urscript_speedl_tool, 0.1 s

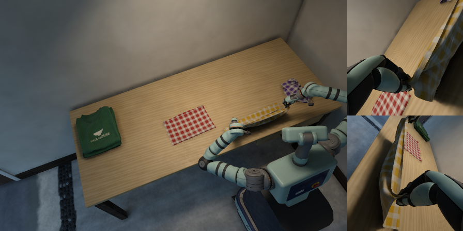R 621 1447 885, 0 100 4, -100 0 7, 0, tips 13 36 105, 19 41 105, 4 39 105. L 254 1428 734, 0 100 6, -5 6 -100, 0, tips 7 -37 104, 18 -38 104, 2 -42 107. Base. Camera 2394, -8 86 50, 100 9 0

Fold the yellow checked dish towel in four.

speedl(in_tool([0.047, -0.023, 0.054, 0.00, 0.00, 0.00]), a=5) # right
rq_move(255) # right
set_thumb([0.000, 0.000, 0.000]) # right
set_index([0.000, 0.000, 0.000]) # right
set_middle([0.000, 0.000, 0.000]) # right
speedl(in_tool([0.024, 0.052, 0.054, 0.00, 0.00, 0.00]), a=5) # left
rq_move(255) # left
set_thumb([0.000, 0.000, 0.000]) # left
set_index([0.000, 0.000, 0.000]) # left
set_middle([0.000, 0.000, 0.000]) # left
set_base([0.000, 0.000, 0.00])
